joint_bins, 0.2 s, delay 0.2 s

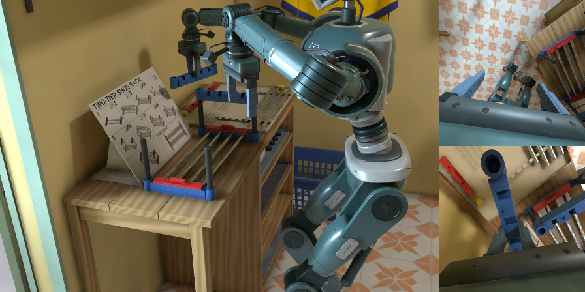R joints 95 52 -90 67 91 -96 -38, 549 -398 226, -1 -1 -100, -81 59 0, 27. L joints 145 70 -112 127 -58 103 -95, 299 280 352, -1 0 -100, 48 -88 0, 110. Torso joints 382. Base. Camera 174 1447 784, 14 -90 -42, -99 -13 -5

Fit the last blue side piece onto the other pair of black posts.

128 128 128 127 128 128 127 43 128 127 128 128 128 128 129 255 128 129 132 127
